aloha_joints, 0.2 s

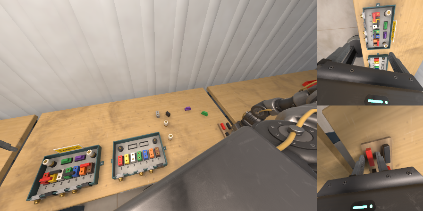R joints 68 92 -130 90 -28 1 -68, 180 -675 34, 0 0 -100, 40 91 0, 32. L joints 132 52 -127 124 -74 19 -147, 430 370 373, 0 0 -100, 84 -54 0, 110. Torso joints 913. Base. Head -28 49. Camera 119 -37 756, 58 -31 -75, -48 -88 0
[2.305, 0.909, -2.224, 2.157, -1.299, 0.332, -2.564, 1.00, 1.186, 1.604, -2.275, 1.576, -0.480, 0.012, -1.183, 0.29, 0.913, 0.000, 0.000, 0.000, -0.497, 0.851]

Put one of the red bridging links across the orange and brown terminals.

[2.304, 0.907, -2.223, 2.156, -1.299, 0.332, -2.563, 1.00, 1.183, 1.604, -2.278, 1.577, -0.469, 0.009, -1.183, 0.00, 0.913, 0.000, 0.000, 0.000, -0.497, 0.851]
